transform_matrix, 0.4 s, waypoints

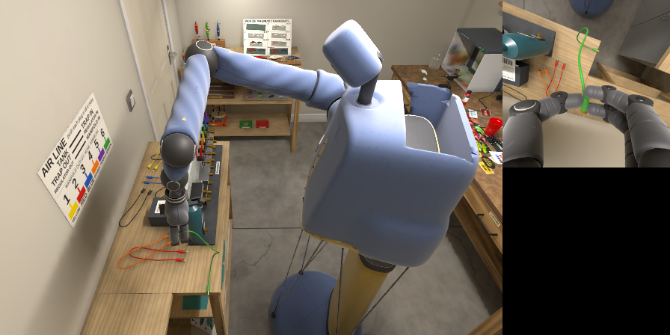R 548 342 1195, 10 7 -99, -55 84 0, 2, tips 0 -15 159, 15 5 161, -15 12 161. Base. Camera 143 859 2076, 21 -70 -69, -96 -28 0
matrix: -0.832 -0.545 0.098 0.548 -0.541 0.838 0.068 0.342 -0.119 0.004 -0.993 1.195; gripper: 0.002; thumb: 0.000 -0.015 0.159; index: 0.015 0.005 0.161; middle: -0.015 0.012 0.161
base: 0.000 0.000 0.000

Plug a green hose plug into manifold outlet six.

matrix: -0.945 -0.300 0.132 0.550 -0.298 0.954 0.037 0.338 -0.137 -0.004 -0.991 1.253; gripper: 0.000; thumb: 0.000 0.004 0.146; index: 0.015 -0.011 0.150; middle: -0.015 -0.004 0.151
